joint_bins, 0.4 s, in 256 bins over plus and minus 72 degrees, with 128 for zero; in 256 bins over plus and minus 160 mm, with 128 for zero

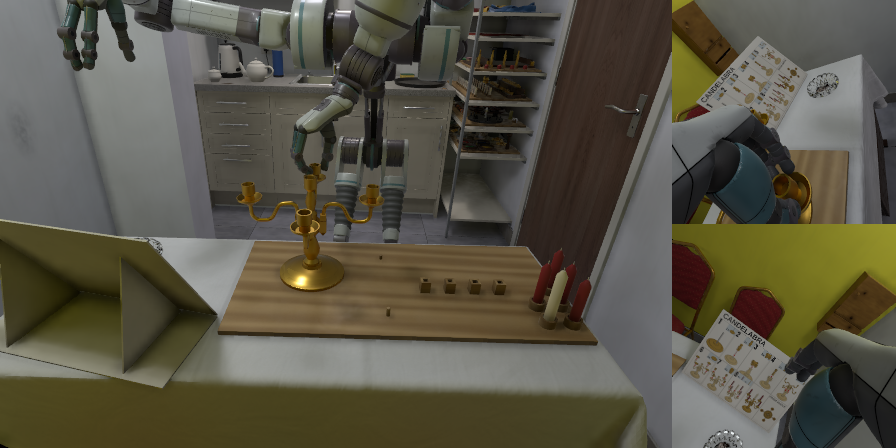R joints 32 97 14 114 89 -72 26, 604 -509 484, 0 0 -100, 100 0 0, 119, tips 21 -14 152, 30 130 154, 6 130 155. L joints 167 -2 -145 136 14 -28 142, 485 -102 237, 3 0 -100, -69 72 -2, 30, tips 21 -32 153, 34 -83 154, 9 -83 154. Torso joints 455. Base. Camera 1419 96 565, -88 -13 -46, -16 99 1

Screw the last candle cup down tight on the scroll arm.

128 128 128 128 128 128 128 255 128 128 128 128 128 128 128 128 128 117 127 149 126 197 86 128 64 128 128 128 128 128 128 128 128 128 128 128 128 128
